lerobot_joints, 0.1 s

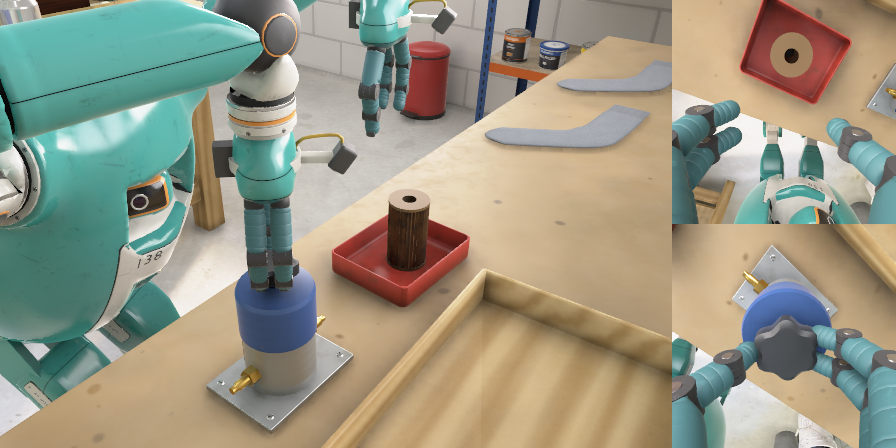R joints -22 138 77 108 -56 91 -56, 420 -202 997, -1 0 -100, 41 -91 0, 37, tips 0 -28 145, 12 27 146, -12 26 146. L joints 149 55 -82 93 -58 100 -18, 460 60 1062, 0 0 -100, -1 -100 0, 67, tips 0 43 146, 12 -42 146, -12 -41 146. Torso joints 348. Base. Camera 653 -664 1365, -28 80 -54, 94 33 -1
{"right_j1.pos": -22.1, "right_j2.pos": 137.7, "right_j3.pos": 76.6, "right_j4.pos": 107.8, "right_j5.pos": -56.1, "right_j6.pos": 91.4, "right_j7.pos": -55.9, "right_grip.pos": 30, "right_thumb_x.pos": 0.0, "right_thumb_y.pos": -28.0, "right_thumb_z.pos": 144.8, "right_index_x.pos": 11.5, "right_index_y.pos": 27.2, "right_index_z.pos": 146.1, "right_middle_x.pos": -11.5, "right_middle_y.pos": 25.9, "right_middle_z.pos": 145.9, "left_j1.pos": 148.7, "left_j2.pos": 55.1, "left_j3.pos": -81.6, "left_j4.pos": 93.1, "left_j5.pos": -58.1, "left_j6.pos": 99.8, "left_j7.pos": -17.7, "left_grip.pos": 53, "left_thumb_x.pos": 0.0, "left_thumb_y.pos": 42.7, "left_thumb_z.pos": 145.7, "left_index_x.pos": 11.5, "left_index_y.pos": -41.6, "left_index_z.pos": 146.3, "left_middle_x.pos": -11.5, "left_middle_y.pos": -41.3, "left_middle_z.pos": 146.1, "t1.pos": 347.7, "forward.pos": 0.0, "left.pos": 0.0, "turn_left.pos": 0.0}

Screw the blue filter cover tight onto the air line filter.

{"right_j1.pos": -20.0, "right_j2.pos": 138.3, "right_j3.pos": 73.8, "right_j4.pos": 107.7, "right_j5.pos": -55.4, "right_j6.pos": 90.4, "right_j7.pos": -29.1, "right_grip.pos": 18, "right_thumb_x.pos": 0.0, "right_thumb_y.pos": 5.5, "right_thumb_z.pos": 130.1, "right_index_x.pos": 11.5, "right_index_y.pos": 0.3, "right_index_z.pos": 136.2, "right_middle_x.pos": -11.5, "right_middle_y.pos": 1.1, "right_middle_z.pos": 137.1, "left_j1.pos": 148.6, "left_j2.pos": 55.1, "left_j3.pos": -81.6, "left_j4.pos": 93.1, "left_j5.pos": -58.1, "left_j6.pos": 99.7, "left_j7.pos": -17.7, "left_grip.pos": 54, "left_thumb_x.pos": 0.0, "left_thumb_y.pos": 42.7, "left_thumb_z.pos": 145.7, "left_index_x.pos": 11.5, "left_index_y.pos": -41.5, "left_index_z.pos": 146.2, "left_middle_x.pos": -11.5, "left_middle_y.pos": -42.2, "left_middle_z.pos": 146.1, "t1.pos": 348.2, "forward.pos": 0.0, "left.pos": 0.1, "turn_left.pos": 0.0}
